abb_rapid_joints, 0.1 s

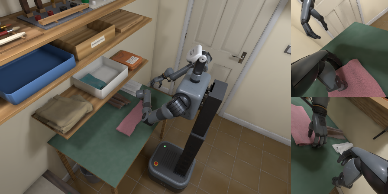R joints -7 86 -40 117 30 -14 36, 439 -344 100, 5 2 -100, 89 45 5, 48, tips 17 14 124, 27 79 125, 6 79 124, -15 79 121. L joints 35 7 -61 74 51 -55 -33, 455 -142 19, 0 7 -100, -1 100 7, 53, tips 17 -12 124, 27 -81 125, 6 -81 124, -16 -81 121. Torso joints 748. Base. Camera -58 998 1365, 29 -64 -71, -88 -47 7
T_ROB_R: MoveAbsJ [-7.2,85.7,-40.5,116.7,30.1,-13.6,36.1], vmax, fine, tool0;
T_ROB_R: g_MoveTo 48.4;
T_ROB_R: Set_thumb [16.7,14.4,123.6];
T_ROB_R: Set_index [26.5,79.4,124.6];
T_ROB_R: Set_middle [5.6,79.3,124.4];
T_ROB_R: Set_ring [-15.5,79.3,120.9];
T_ROB_L: MoveAbsJ [34.6,6.7,-61.2,73.6,50.5,-54.9,-32.6], vmax, fine, tool0;
T_ROB_L: g_MoveTo 52.6;
T_ROB_L: Set_thumb [16.9,-12.2,123.5];
T_ROB_L: Set_index [26.7,-81.2,124.6];
T_ROB_L: Set_middle [5.6,-81.3,124.2];
T_ROB_L: Set_ring [-15.6,-80.7,121.2];
Set_torso [747.7];
Set_base [0.0,0.0,0.0];

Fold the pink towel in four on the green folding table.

T_ROB_R: MoveAbsJ [-6.9,85.7,-40.7,116.6,30.3,-13.6,36.0], vmax, fine, tool0;
T_ROB_R: Set_thumb [16.6,14.5,123.6];
T_ROB_R: Set_index [26.2,79.4,124.7];
T_ROB_R: Set_middle [5.6,79.4,124.1];
T_ROB_R: Set_ring [-15.0,78.8,121.4];
T_ROB_L: MoveAbsJ [34.7,6.5,-61.3,72.7,50.8,-54.4,-33.1], vmax, fine, tool0;
T_ROB_L: Set_thumb [16.6,-12.1,123.0];
T_ROB_L: Set_index [26.4,-82.0,124.2];
T_ROB_L: Set_middle [5.6,-81.5,124.2];
T_ROB_L: Set_ring [-16.0,-80.8,121.2];
